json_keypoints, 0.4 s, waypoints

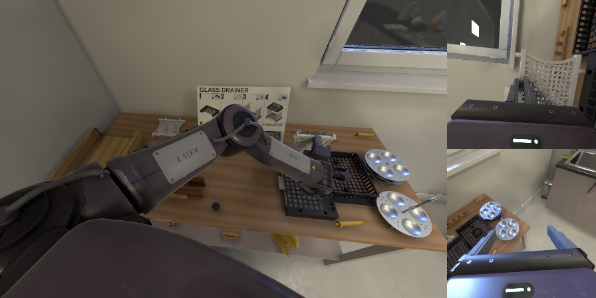R 411 -499 357, 69 -34 -64, -43 -90 1, 110. L 670 -94 191, 99 10 0, 0 -2 -100, 11. Base. Head 27 50. Camera 123 30 666, 57 29 -77, 45 -89 0
{"right": {"points": [327.9, -458.5, 433.1, 439.0, -440.0, 356.0, 383.5, -557.6, 357.5]}, "left": {"points": [550.8, -105.7, 190.6, 670.2, -93.8, 175.3, 670.2, -93.4, 206.1]}, "base": [0.0, 0.0, 0.000], "head": [0.464, 0.880]}

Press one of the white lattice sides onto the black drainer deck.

{"right": {"points": [327.9, -458.3, 433.1, 439.1, -440.0, 356.1, 383.6, -557.5, 357.7]}, "left": {"points": [549.4, -106.7, 179.2, 668.9, -94.7, 169.2, 668.8, -94.4, 189.5]}, "base": [-0.4, -0.8, 0.001]}
